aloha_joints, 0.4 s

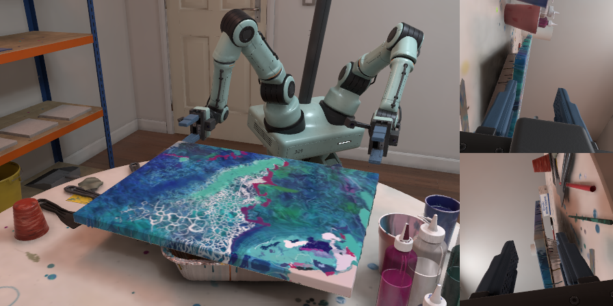R joints 52 16 -34 146 -34 -101 -75, 87 -580 82, 68 -73 0, 0 0 -100, 50. L joints -29 45 1 99 -24 -49 81, 474 -208 114, 68 -73 0, -1 0 100, 50. Torso joints 153. Camera 1195 -921 522, -84 37 -40, 40 91 -1
[-0.503, 0.787, 0.019, 1.728, -0.423, -0.860, 1.416, 0.53, 0.915, 0.275, -0.598, 2.555, -0.595, -1.771, -1.316, 0.53, 0.153]

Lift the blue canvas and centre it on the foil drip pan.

done
